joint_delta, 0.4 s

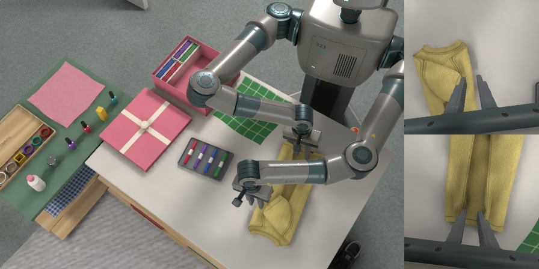R joints 100 19 -104 128 -91 68 -71, 420 9 32, 0 14 -99, -1 -99 -14, 26. L joints 88 -4 -86 61 82 -99 63, 675 -76 42, 1 14 -99, -2 -99 -14, 26. Torso joints 590. Base. Camera 1136 56 1527, -38 -26 -89, -42 90 -8

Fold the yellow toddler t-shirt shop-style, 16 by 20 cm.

R552471513479587564519500 L507547551556527517477500
